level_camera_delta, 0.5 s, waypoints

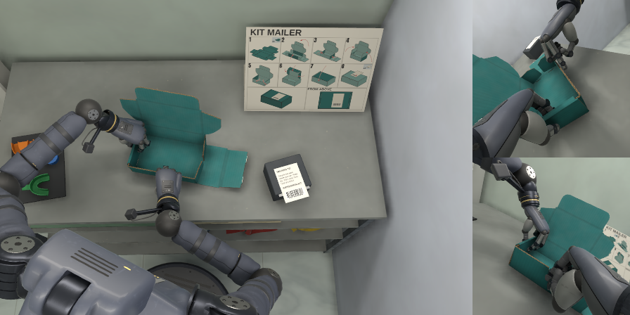R -222 1255 421, -22 89 40, 5 -40 91, 0, tips 21 44 80, 18 47 124, 6 44 74, -10 40 66, -22 39 60. L -306 1275 533, 2 100 1, -99 2 16, 3, tips 15 -33 124, 23 -51 124, 6 -52 124, -10 -43 56, -22 -41 51. Base. Camera 1314, 1 93 36, 100 -1 0

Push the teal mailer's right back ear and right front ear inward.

R501500516500500500500t500500501i500501500m500500499r500500500l500500500 L499513499498500500497t505462481i496515492m499516490r500500500l500500500 B500500500
